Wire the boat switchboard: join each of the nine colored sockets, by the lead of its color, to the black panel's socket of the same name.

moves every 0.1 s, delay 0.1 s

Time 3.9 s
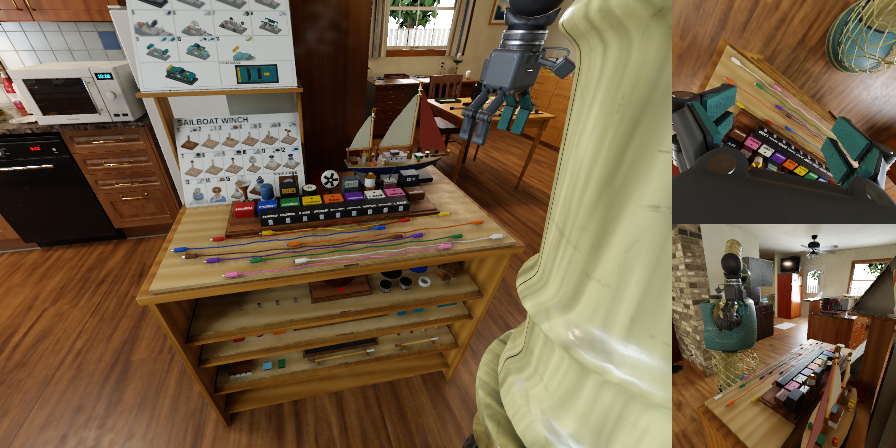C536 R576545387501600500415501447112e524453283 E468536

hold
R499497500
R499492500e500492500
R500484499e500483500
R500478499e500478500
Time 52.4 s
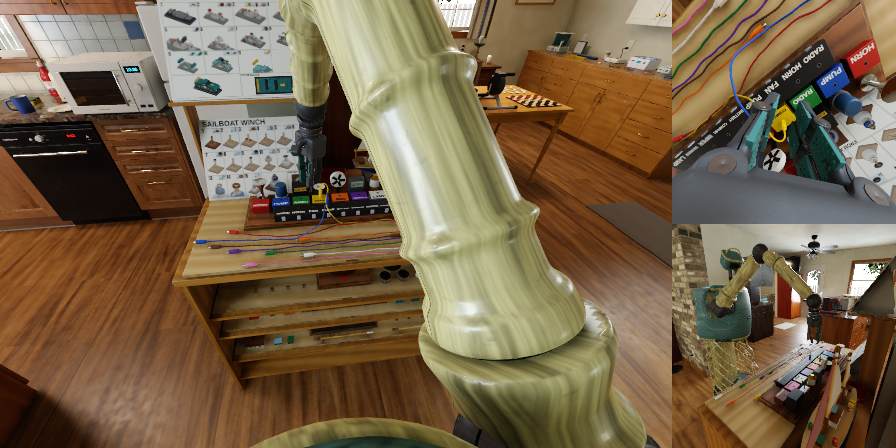C540 R478611439488599504433489573027e505483339 E471539

R504502468489503516508
R504504467489503516500
R503506467490503516506
R502509468490503516500
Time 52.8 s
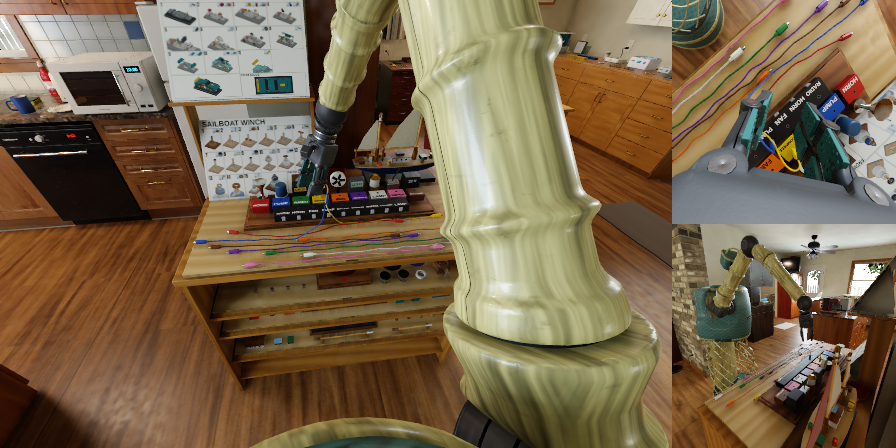C540 R480612425465593491439485578044e527479342 E471539

R502511470489503516500
R501514472489503516500
R500515475490503515500
R498516480490503515500
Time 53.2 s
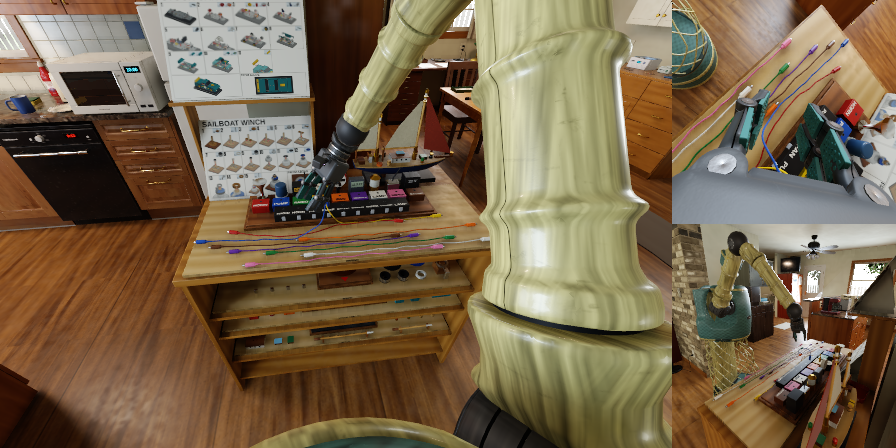C540 R480616413444581480447483583047e549484349 E471539

R497516485491502514500
R496517490493502511500
R496515493495502507500
R497509496
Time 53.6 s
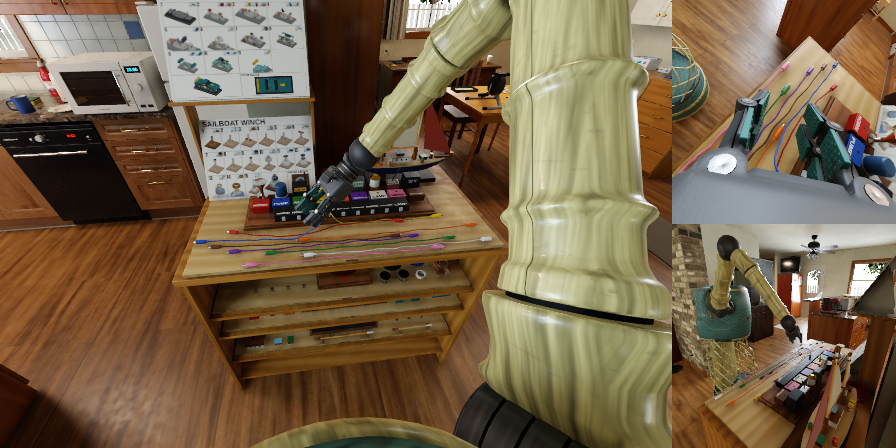C540 R479622407432568474452484586047e561491355 E471539

R498502498499500501500
hold
hold
hold
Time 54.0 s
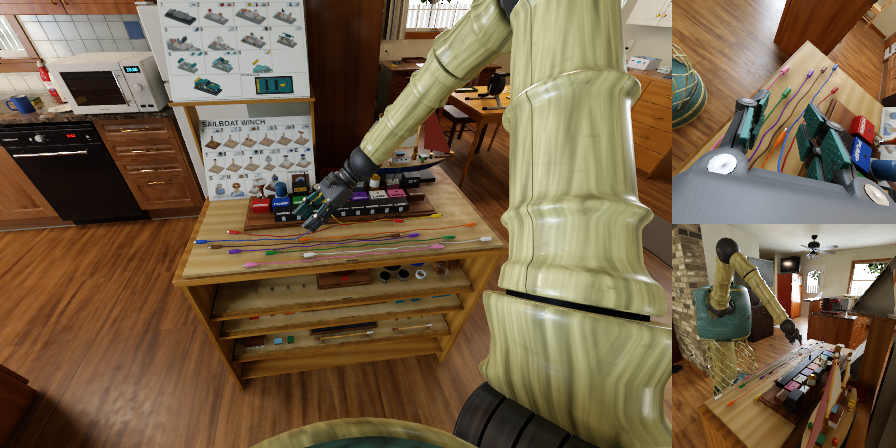C540 R478625406429566473453485587047e563494358 E471539

hold
hold
R500504500499502502485
R501509500497504504470
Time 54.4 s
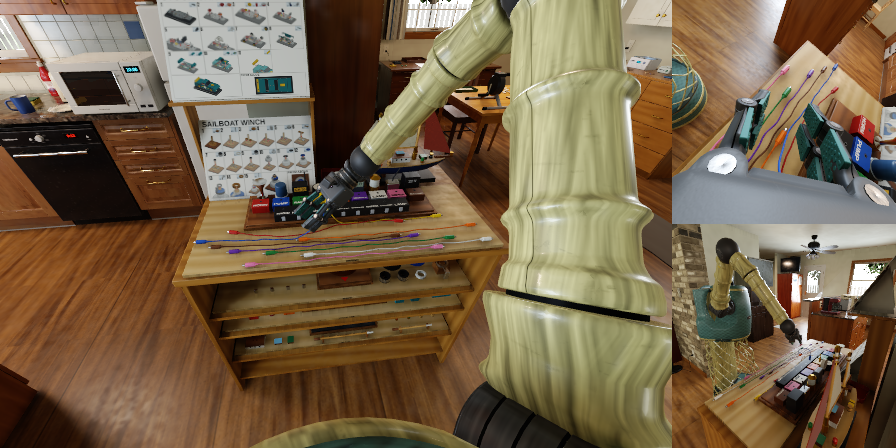C540 R479625407428565474454485587045e564495358 E471539

R502514500495506506500
R501516500493508507500e522523513
R502519500492510508500e527529515
R502521500492511509500e532534515
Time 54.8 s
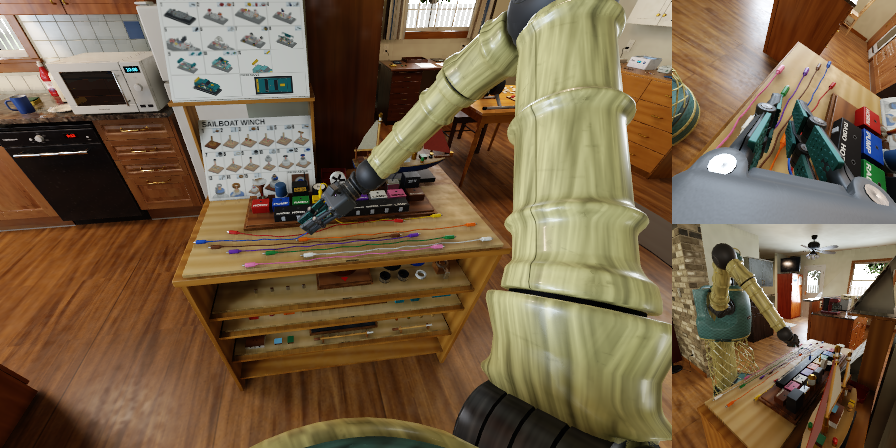C540 R479632406420555476465490593017e573505364 E471539

R502521501492511510500e532539515
R501520503492510510500e530539513
R498515508493509508500
R496510514495507506500
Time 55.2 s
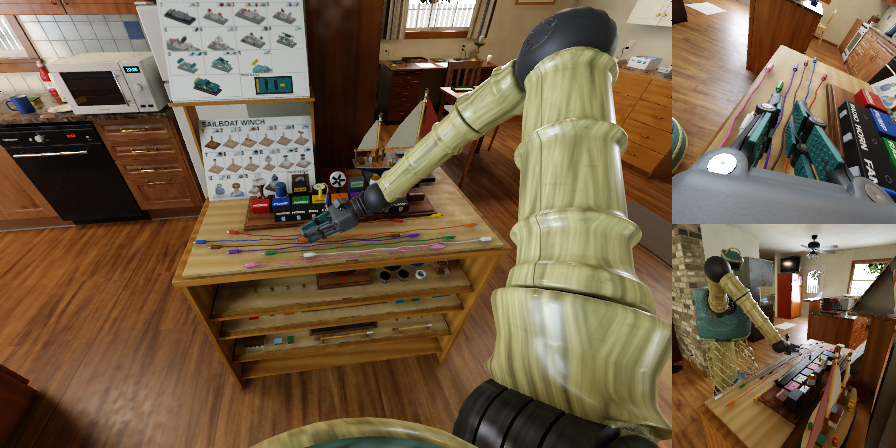C540 R479641408410541483481497598017e585521369 E471539

R494507515497505505500
R494507512498503503500
R496509507499502501500
R497510502
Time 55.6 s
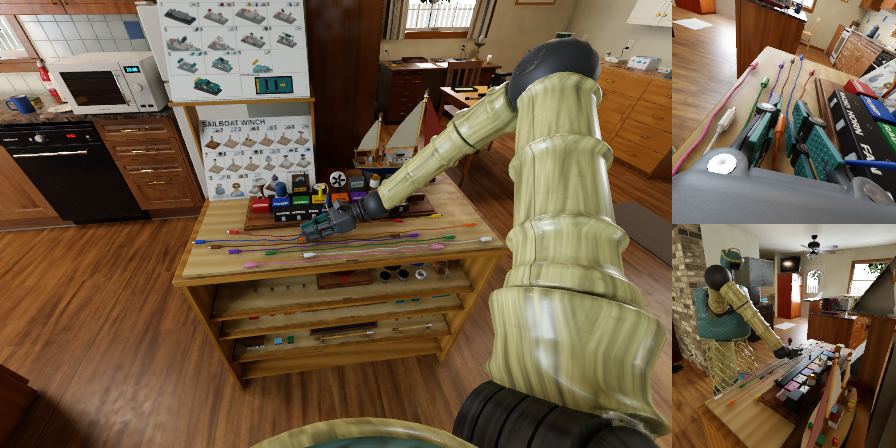C540 R477645414408536486486500599017e585528373 E471539

R498507499
R499504499500500500500
hold
hold
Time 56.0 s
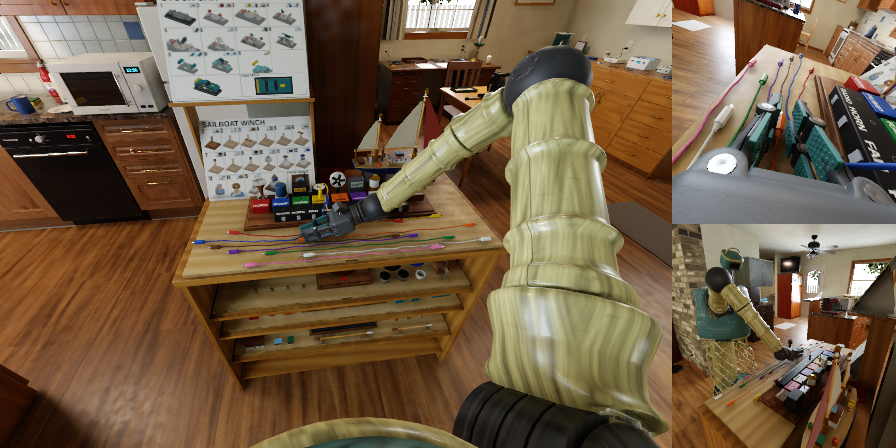C540 R477646414407535487486500599017e585529374 E471539

hold
hold
R499503499501500499483
hold
hold
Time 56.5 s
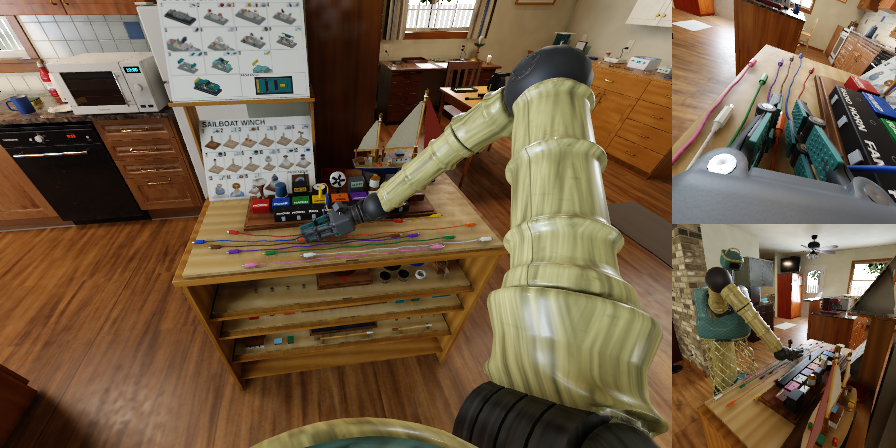C540 R477645414407535486486500599011e585529374 E471539

hold
hold
hold
R500495496500501498500
R500487492499502496500
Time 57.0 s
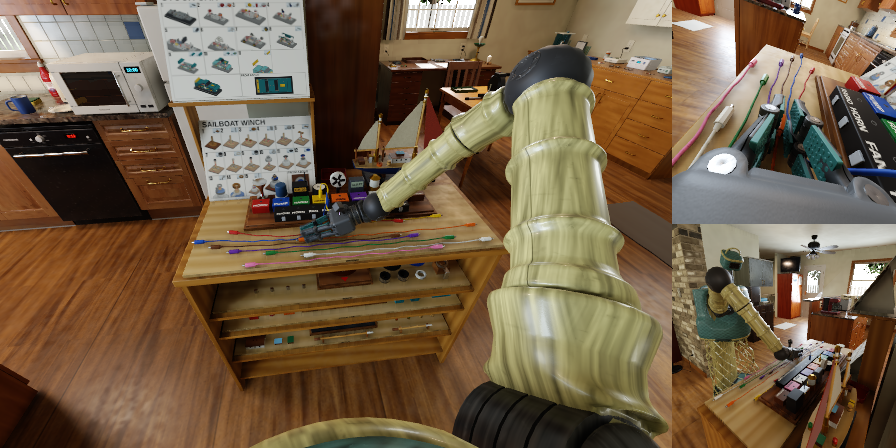C540 R477645413408536487486500599011e585529373 E471539

R500482489498503491500
R500480490497505487500
R499480495496506484500
R500481500495506483500
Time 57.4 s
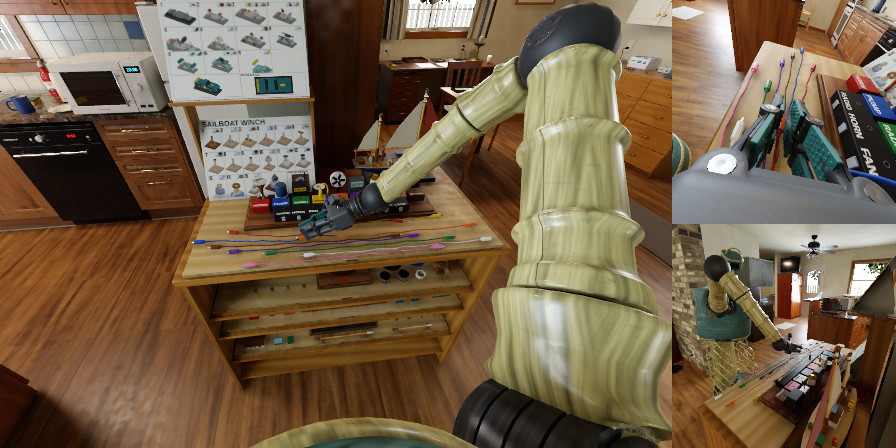C540 R477637410414551492494506600011e580511366 E471539

R500481505495506482500
R499480508496507482500
R498479511496507482500
R498479513496507482500
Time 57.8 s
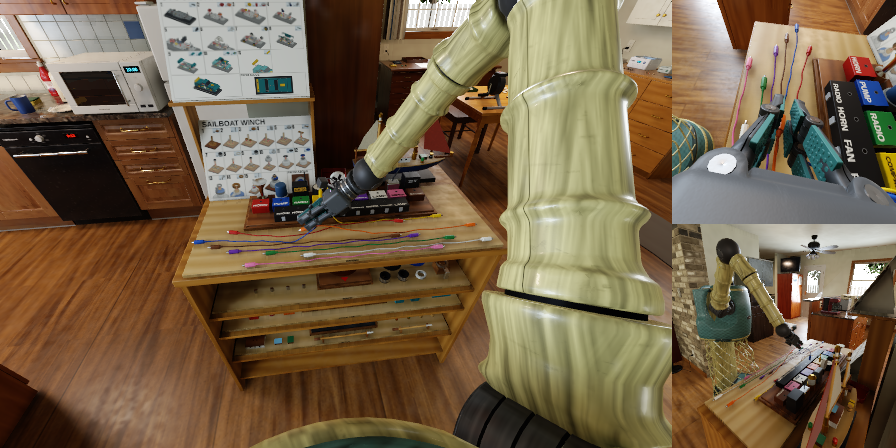C540 R478630412427568495505513599011e563495358 E471539

R497481516495506482500
R497481518495506482500
R497482520496507482500
R498481521496507482500
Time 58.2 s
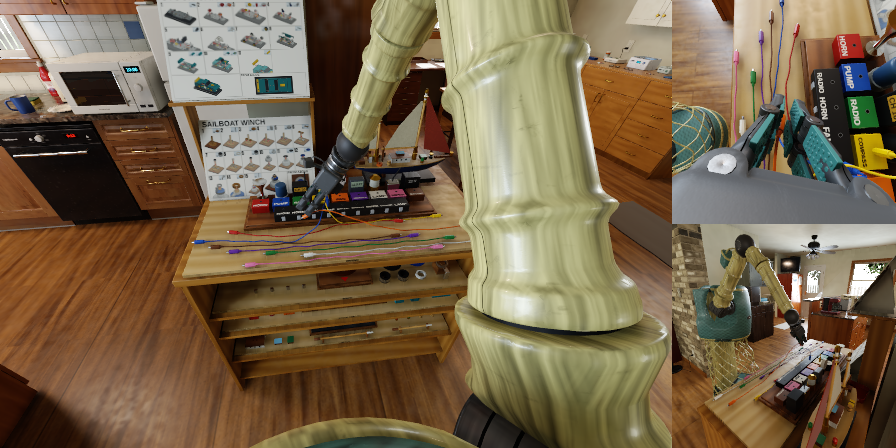C540 R477620421449586496520517597011e523481344 E471539

R498482521495507482500
R497484522495507482500
R497487522496506482500
R497488522496506482500
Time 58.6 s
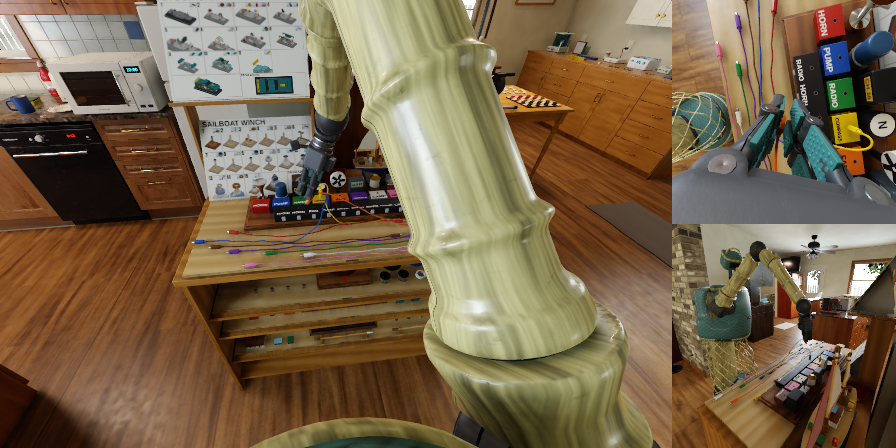C540 R476614429469595494533517593011e502484338 E471539

R497489521496507483500
R497491521496507482500
R498494519496507482500
R498496518495507483500
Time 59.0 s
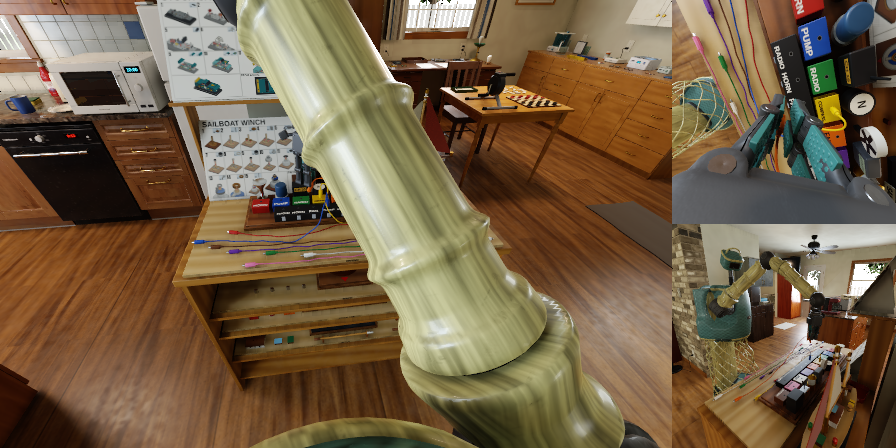C540 R475609439496599489547511588011e478498337 E471539

R499498516495507483500
R500502514496506482500
R499506510496506483500e483533513
R499510507496506485500e492527515
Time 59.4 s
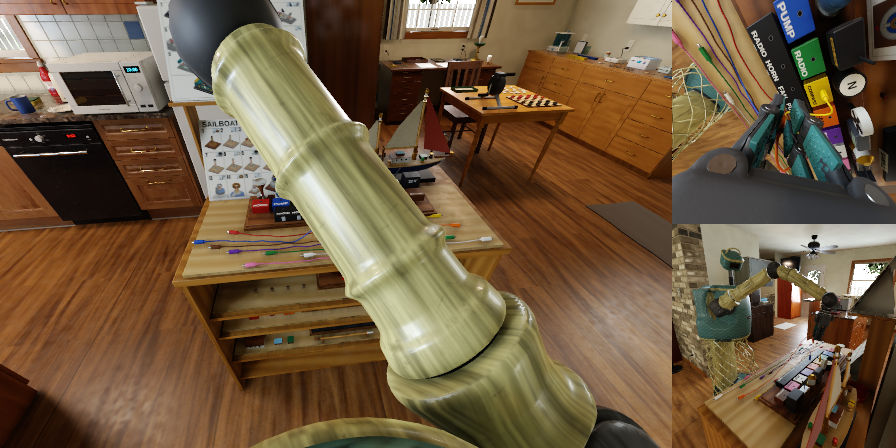C540 R475609444517597483556505583011e470509341 E471539

R501515505497504490500e497521513
R501518503499502495500
R500512500
hold
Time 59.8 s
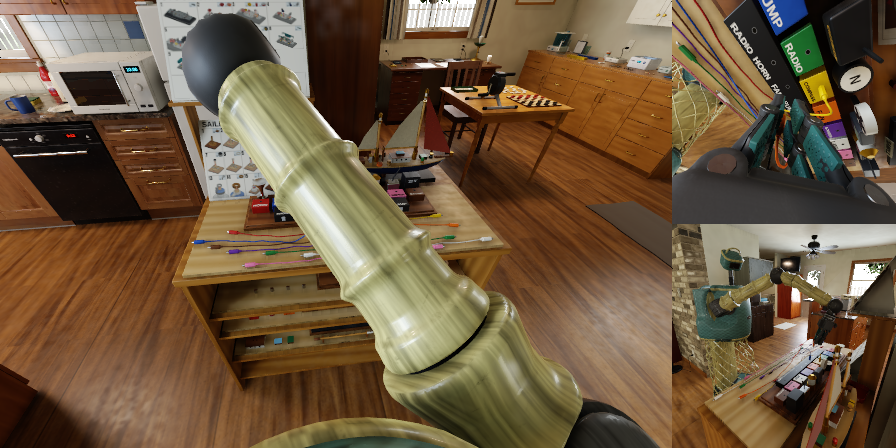C540 R475616446528593478561500579011e467519346 E471539

R500499499
hold
hold
hold
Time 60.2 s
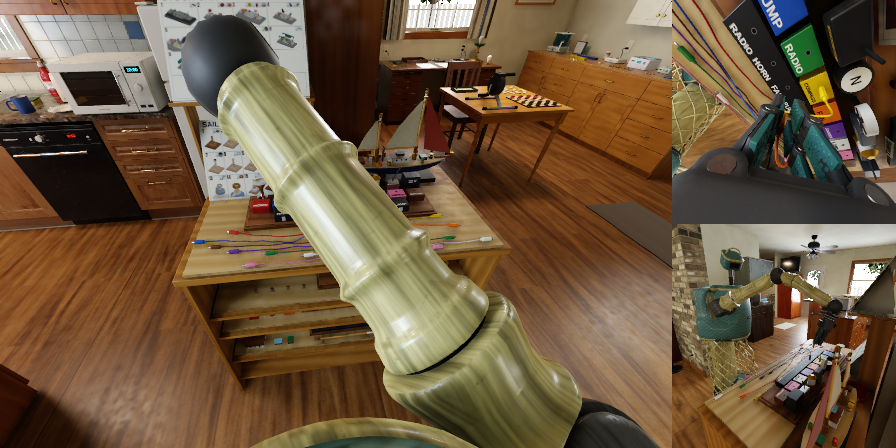C540 R475616446528594478561500579011e467519346 E471539

hold
R499507500
R498516502
R498524503
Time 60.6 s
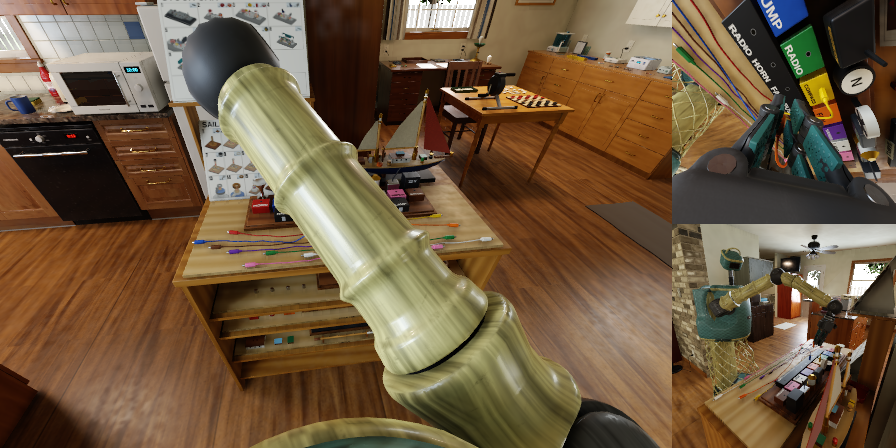C540 R474618446528594479561500579011e467519347 E471539

R498526503500500501500
R498524502
R499520500
R499514500
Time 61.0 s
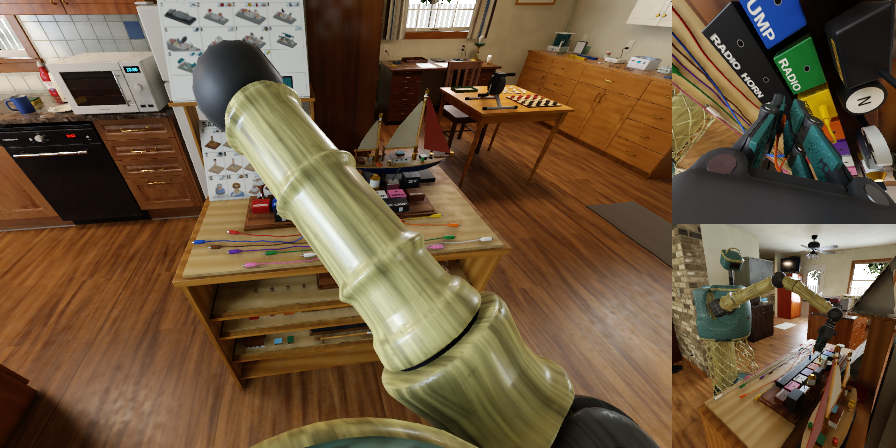C540 R474629447527594478561501579011e467526350 E471539

R499510500
R500508499
R500508499
hold
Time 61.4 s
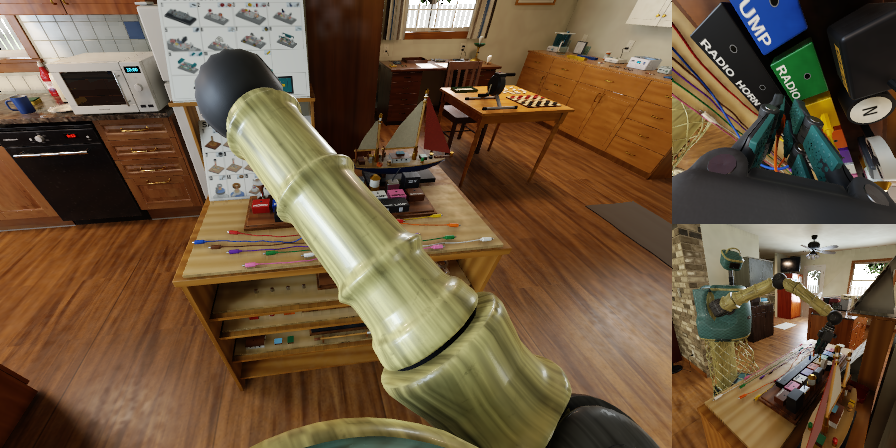C540 R474632448528594478561500579011e466528351 E471539

hold
hold
R500506499
R500507499
hold
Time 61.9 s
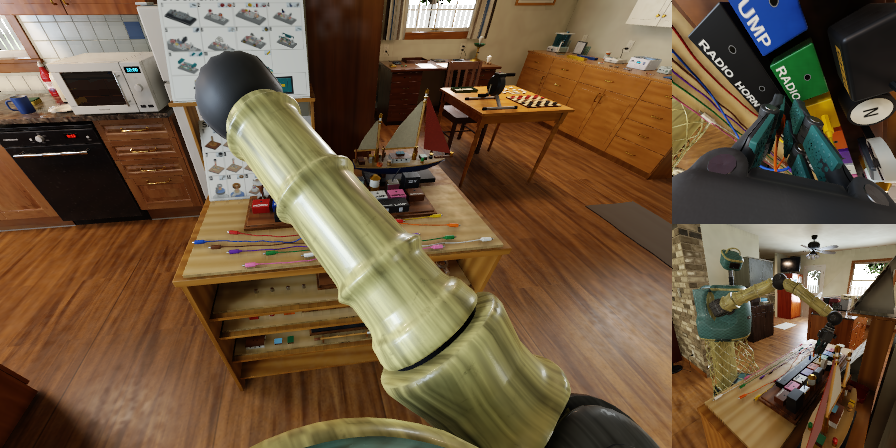C540 R474633448528594478561500580011e466529352 E471539

hold
R500507499
R500508499501500501500
R500509499502500503500
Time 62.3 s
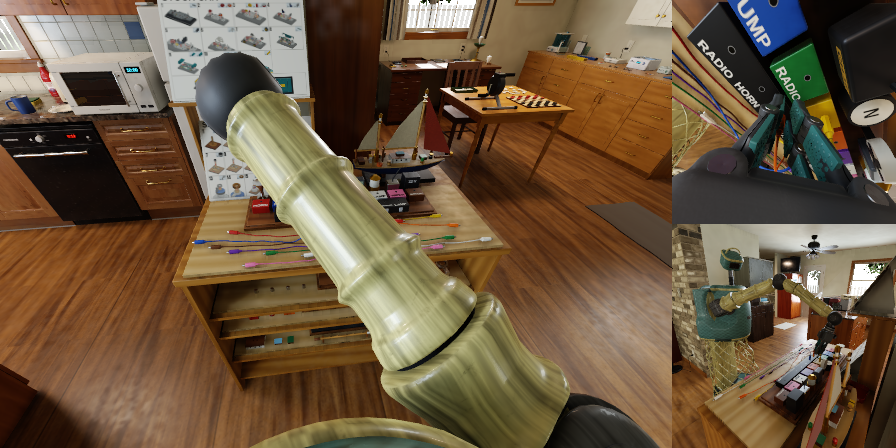C540 R474634448528594479561500580011e466529352 E471539

R500505499503500505500
R500506499504500507500
R500506500505500507500
hold
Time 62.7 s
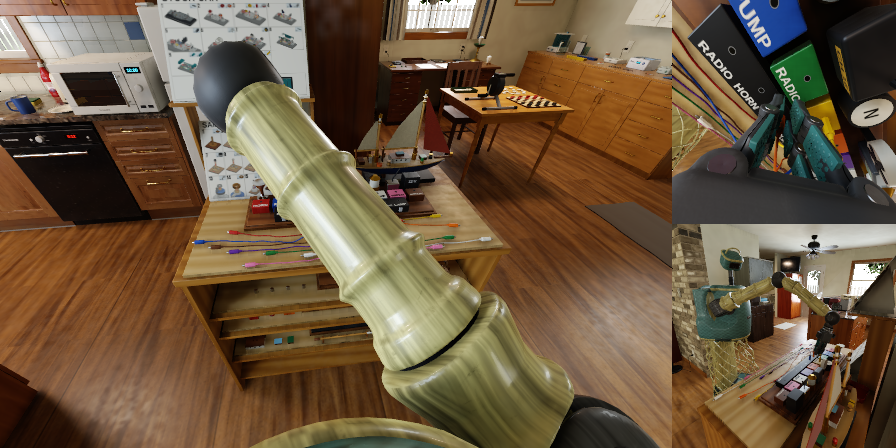C539 R474633448521596484560500580011e467524350 E471539

hold
hold
R499503500
R500498500
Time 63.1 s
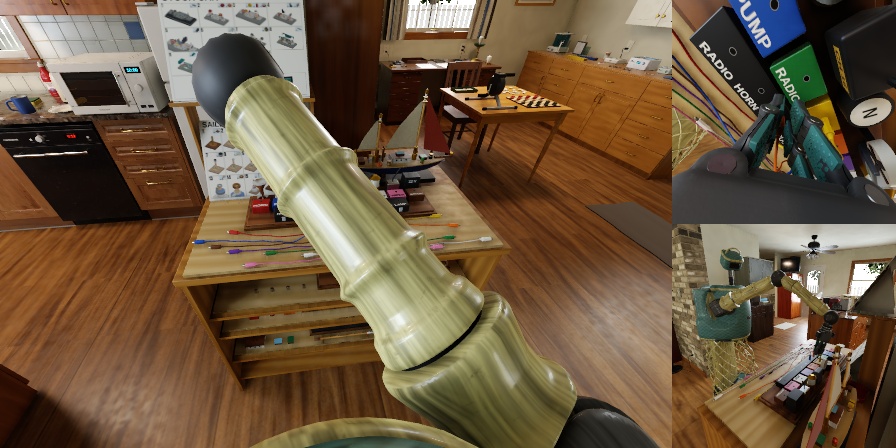C540 R474633448521597484561500580011e467523350 E471539

hold
hold
R499498500500500500510
R499499500500500500508
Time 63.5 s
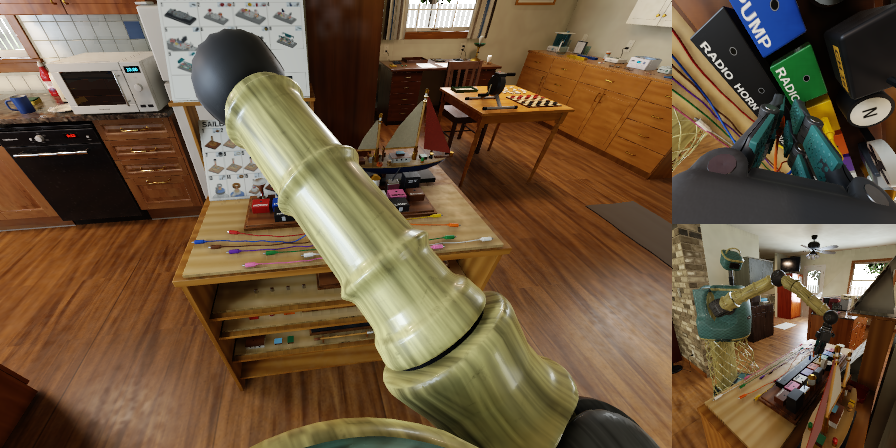C540 R474633447520597485561500580013e468522349 E471539

hold
R500499499
R498491501
R496480503
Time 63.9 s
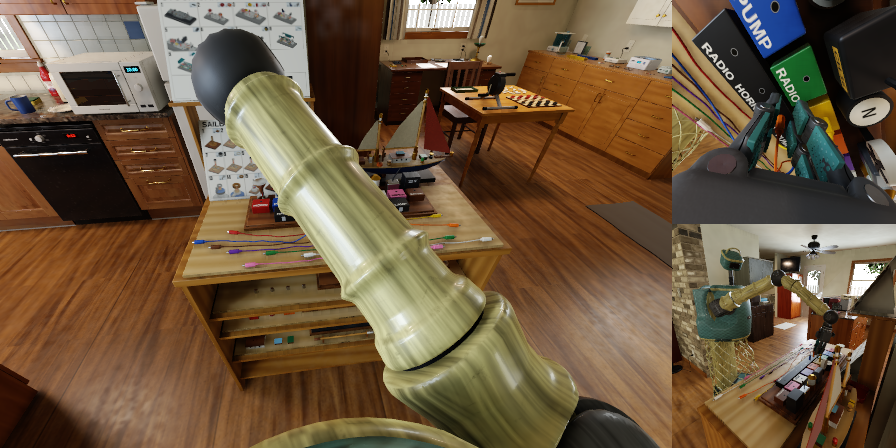C540 R474633447520597485561500580019e468522349 E471539

R494467504
R493460505500499500500
R498462504500493501500
R506471502500486501500
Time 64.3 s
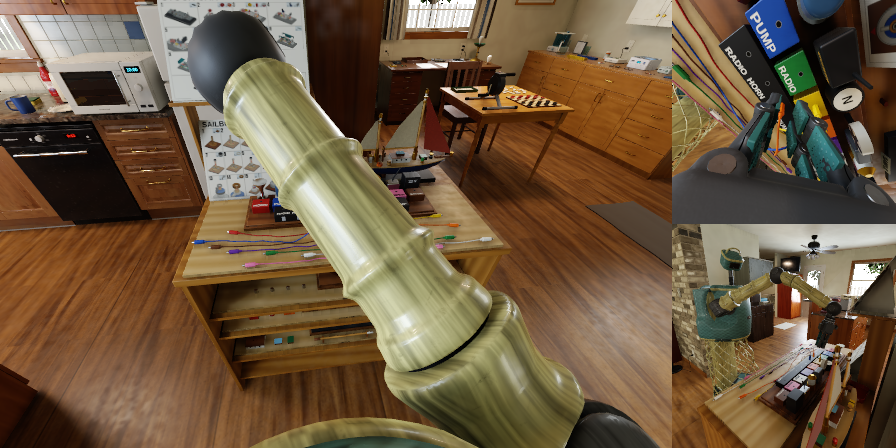C540 R472617450520597486557501582019e470516347 E471539

R512481500499482501500
R515487498499481501500
R519492497499481500500
R523493496500482500500
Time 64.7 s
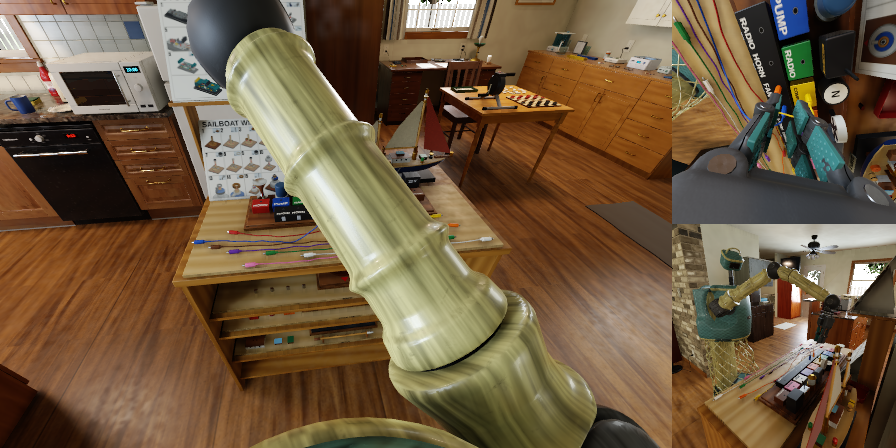C540 R478610449522597490532502595019e474508344 E471539

R527496495500482501500
R529497494500482501500
R532499493500482500500
R535501493500482500504
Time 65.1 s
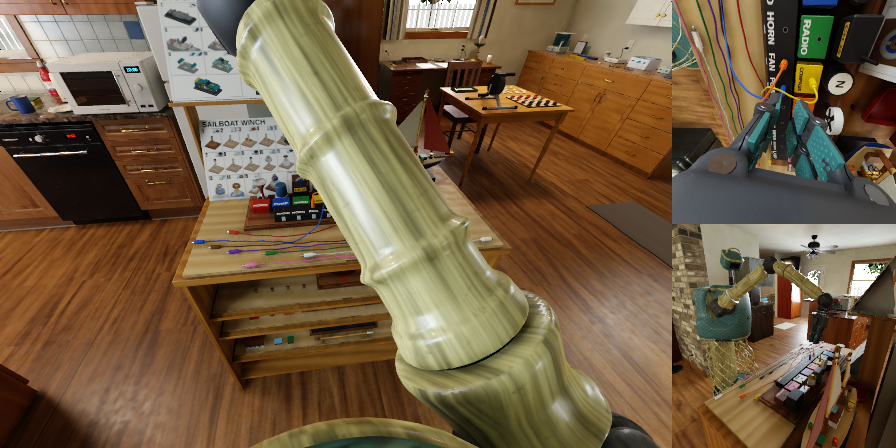C540 R491609447523597497506502600019e480499341 E471539

R538502492499481501500
R540503491499481501504
R542505490500482500500
R543506490500482500503
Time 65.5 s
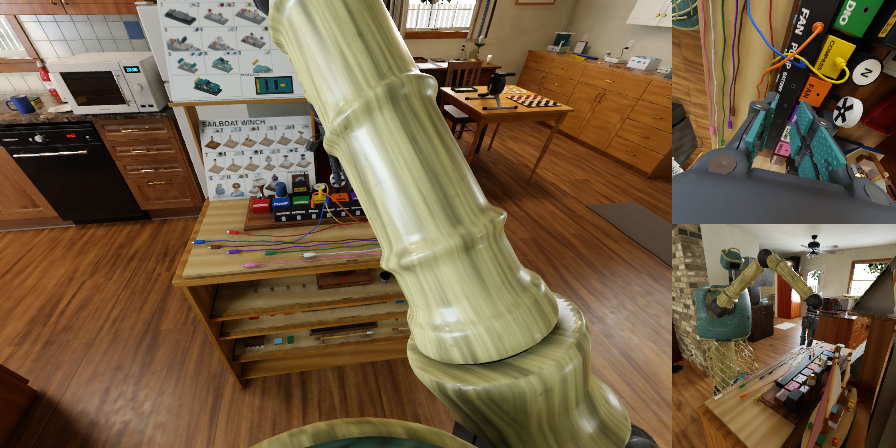C540 R508611443522598502478503597027e492490340 E471539

R544507490499482500500
R545508490499482501504
R546509490500481501500
R546509489500481500504
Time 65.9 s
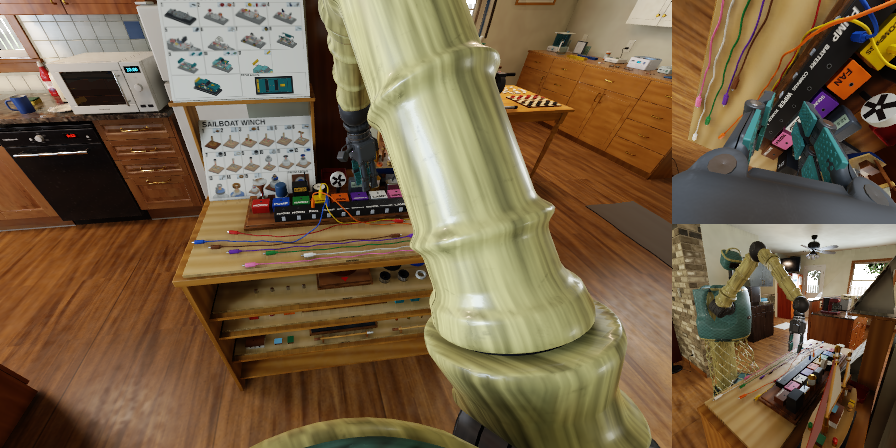C540 R528614439519598507451503587034e509483341 E471539

R545510489500482500500
R545510489499482500503
R546511489499482501500
R546512490500482501504
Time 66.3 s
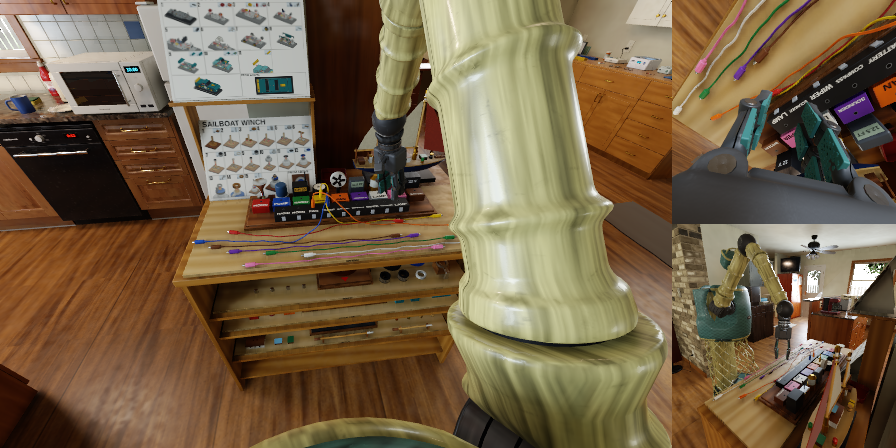C540 R548619435516598511429504570042e530478342 E471539

R544512490500482500500
R543512489500482500500
R540512490500482500500
R539512490499482501500
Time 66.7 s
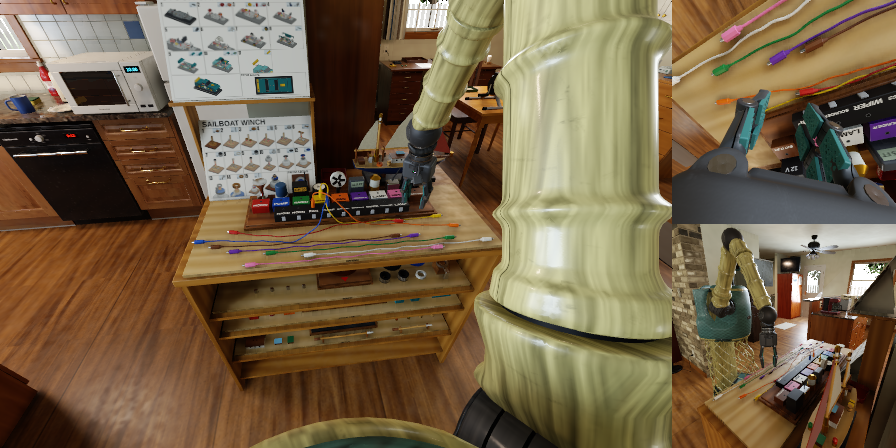C540 R566624430511598515413503549046e553478342 E471539

R537512492499481501500
R535511492500481500500e555507495
R532511492500482500500
R529510493500482500500
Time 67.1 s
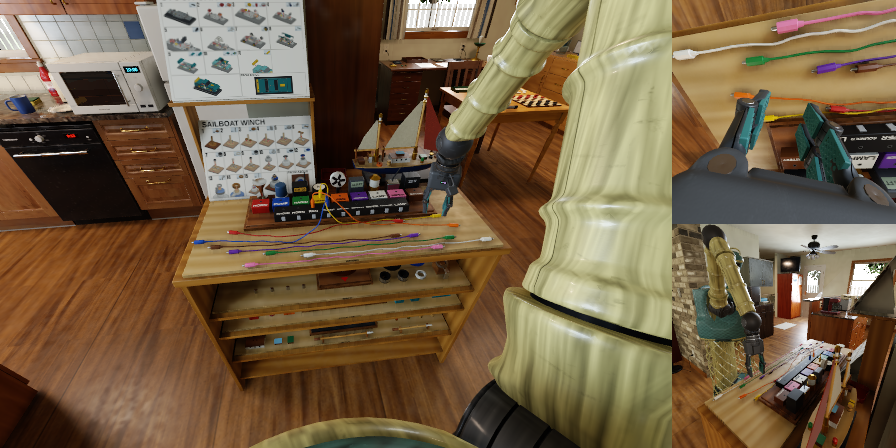C540 R580629427507598516403502525046e571480340 E471539

R525510494500482501500
R522509495500482501500
R519509496500483500500
R515508497500484500500
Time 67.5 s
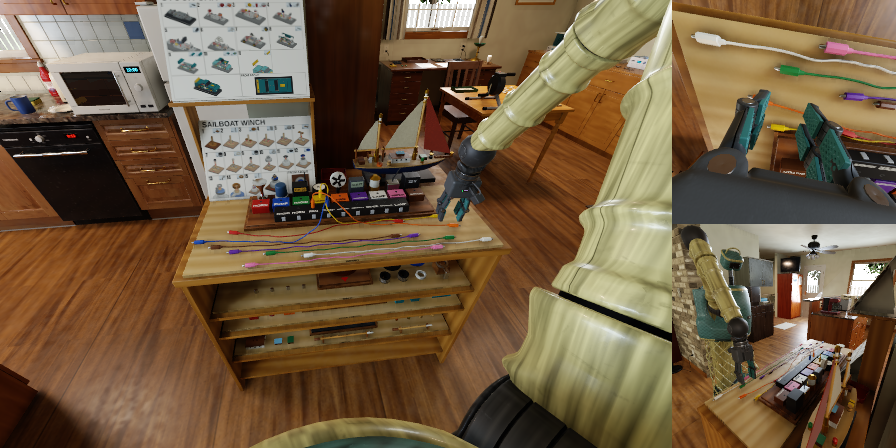C540 R591633425501599517400501498046e592485337 E471539

R509506498500488500500
R506505499500492500500
R503503500500495500500
R501501500
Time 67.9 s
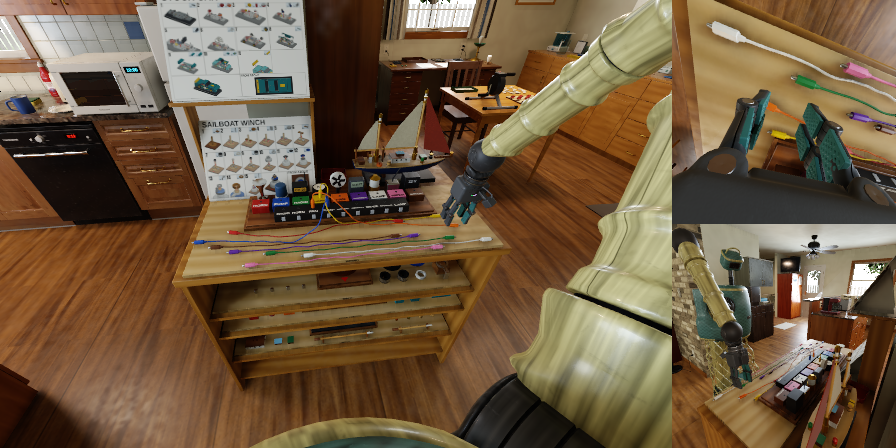C540 R595636424497599516402501481046e604490335 E471539

hold
hold
R499499499
hold
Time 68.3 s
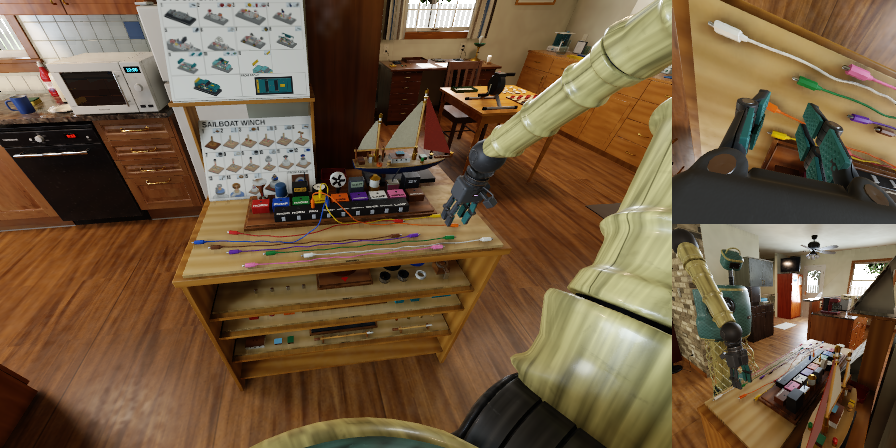C540 R595636424497599516402501481046e604490335 E471539

hold
R498501505496501499500
R495502512492501499496
R491505519489501498500
R491506523486502498497
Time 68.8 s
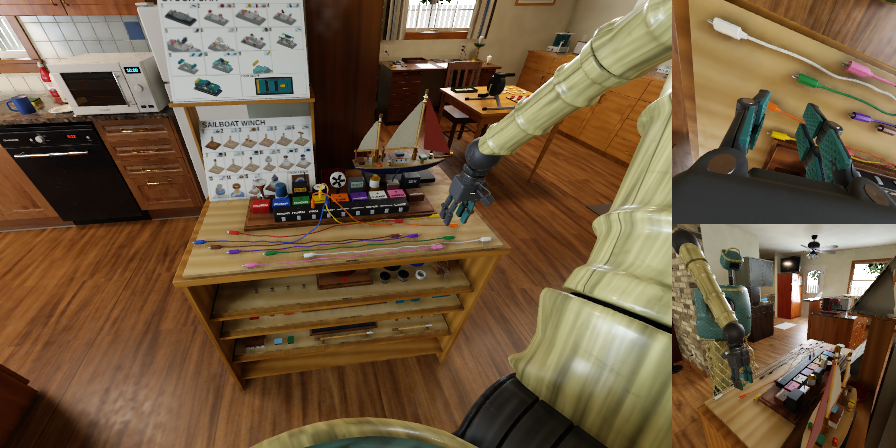C540 R595637427498599511402500482042e603492338 E471539

R491505524486502498500
R492505521488502498500e487525529
R494508514492501499500
R496510509495501499500
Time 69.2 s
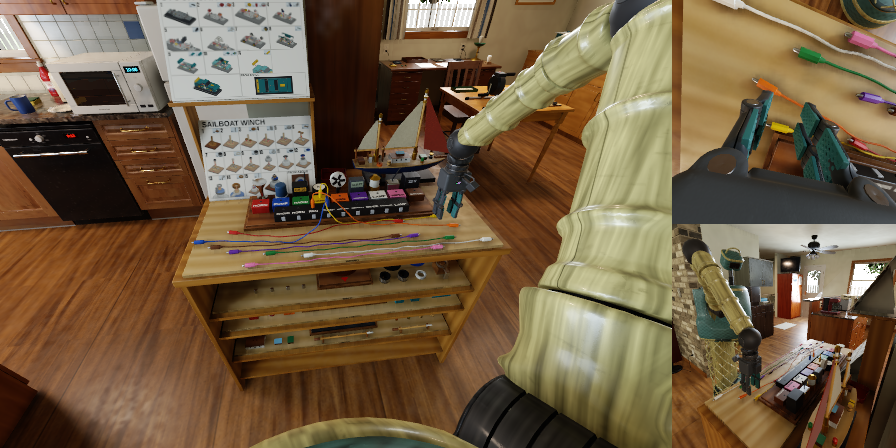C540 R591640437502599489401500485039e596504354 E471539

R498512504
R498512502
R499507500
hold
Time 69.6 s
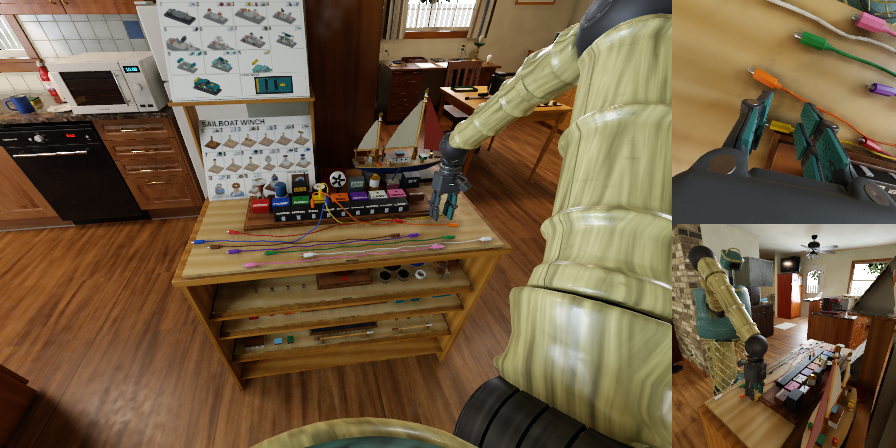C540 R590645439502599486401500486039e594508357 E471539

hold
R500500499
R500500499500500500497
R500500499500500500508
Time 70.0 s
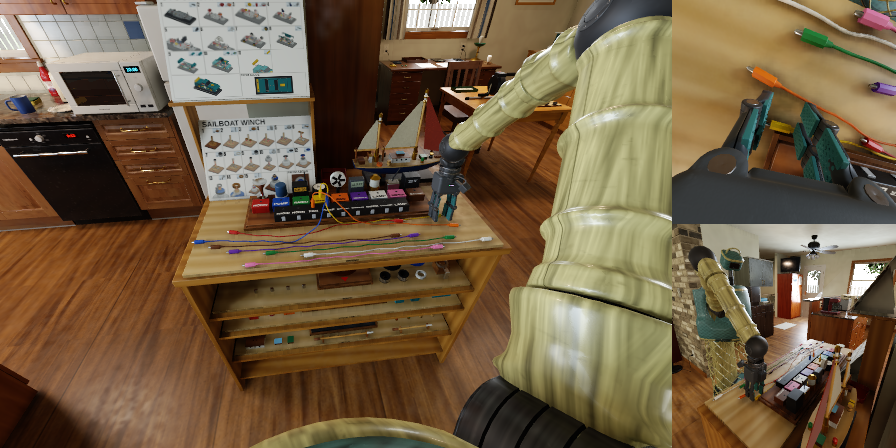C540 R590645440502599486401500486039e594508357 E471539

R500501499500500500510
R499502500
R499501500500500500490
hold
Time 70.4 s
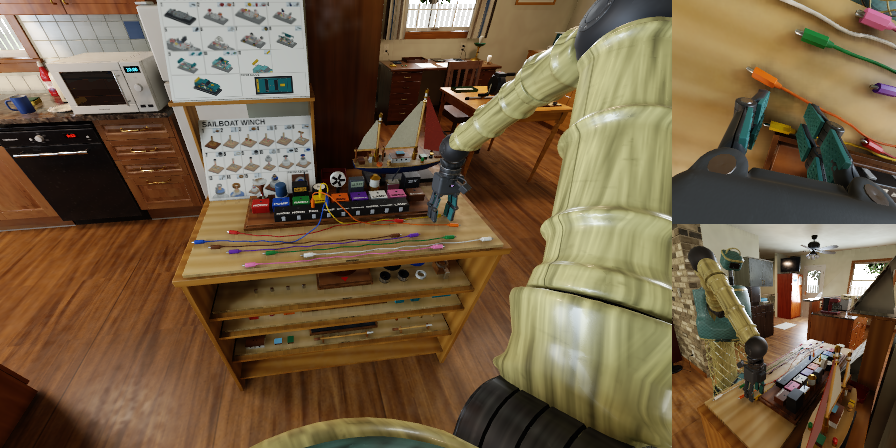C540 R590646439502599486401500486048e594508358 E471539

R499499499
hold
hold
R500499499500500500490
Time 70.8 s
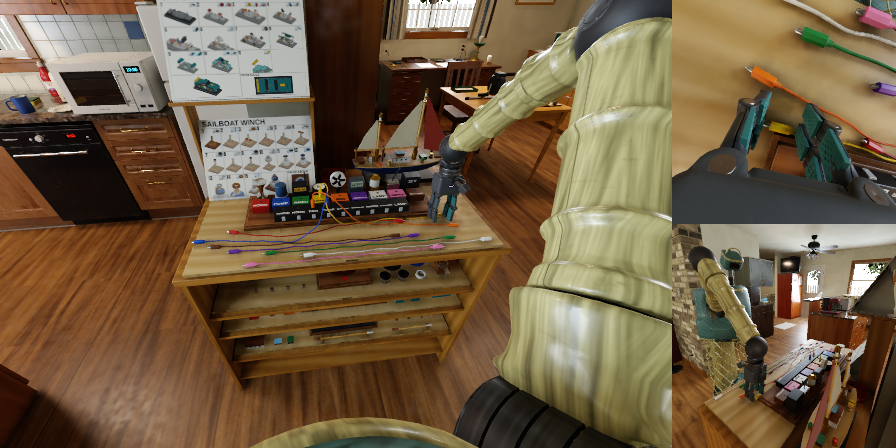C540 R590646440502599486401500486044e594508358 E471539

hold
hold
R499499500
hold
hold
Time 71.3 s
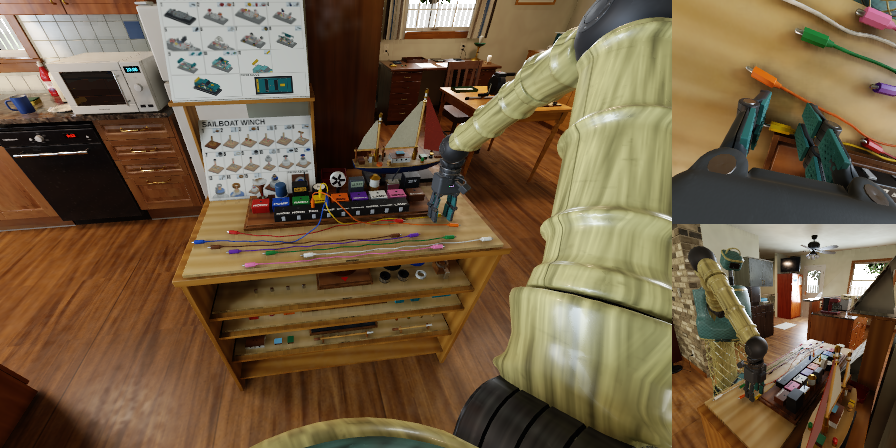C540 R590646440502599486401500486044e594508358 E471539

hold
R499501499
hold
R499501499
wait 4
R499500500
hold
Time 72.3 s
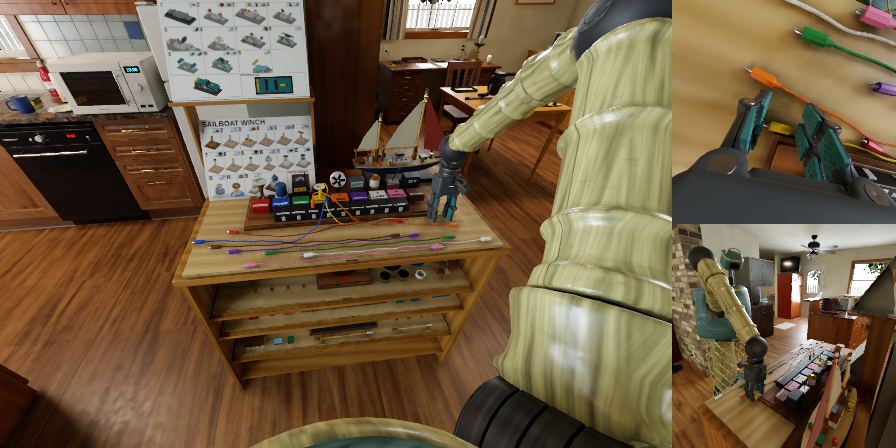C540 R590646440502599487401500486044e594508358 E471539

hold
R500500499
R500500498
R501499494
R502498490
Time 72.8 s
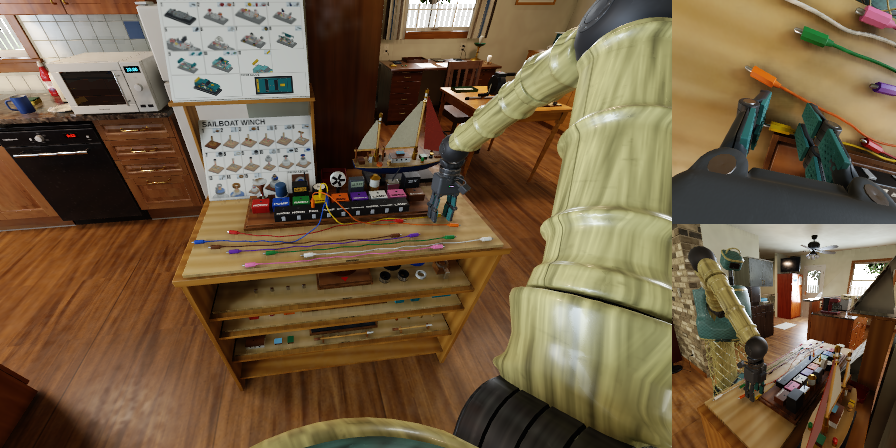C540 R590646439502599487401500486044e594508357 E471539

R502499488
R501500489
R501500493
R500500498499500500510
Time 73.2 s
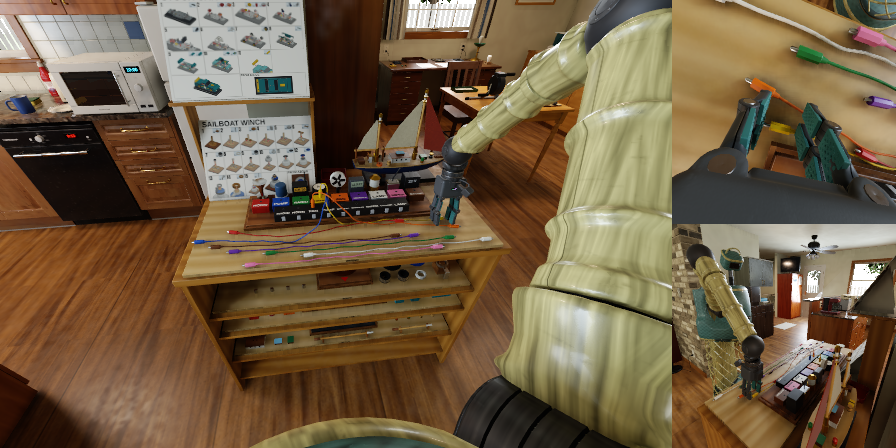C540 R591646435502599487401500486044e595506356 E471539

hold
R500500500
hold
hold
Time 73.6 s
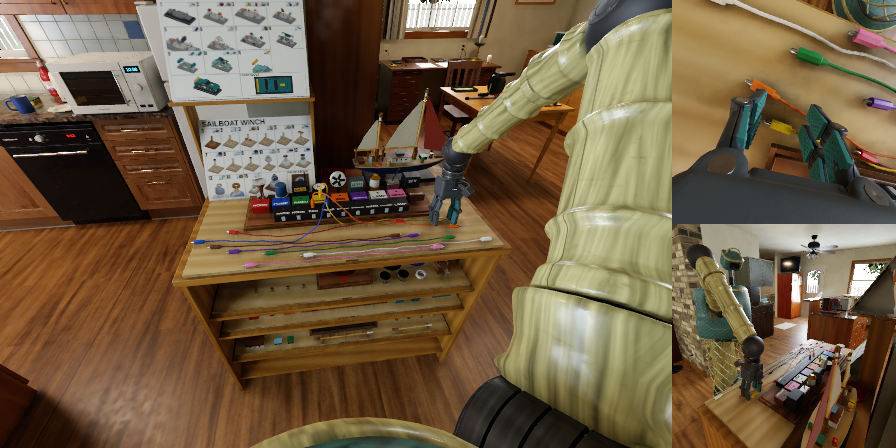C540 R591646435502599486401500486054e595506355 E471539

hold
hold
R499492500500499499500
R499484499500497498500
